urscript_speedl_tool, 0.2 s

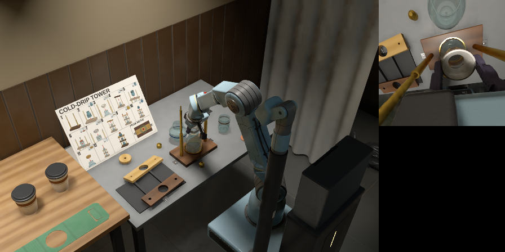R -2 1143 1373, -22 94 25, 75 0 67, 54. Base. Camera 1285, 0 63 78, 100 0 0

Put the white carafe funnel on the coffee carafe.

speedl(in_tool([0.000, 0.001, 0.008, -0.01, -0.01, -0.01]), a=5)
rq_move(98)
set_base([0.000, 0.000, 0.00])
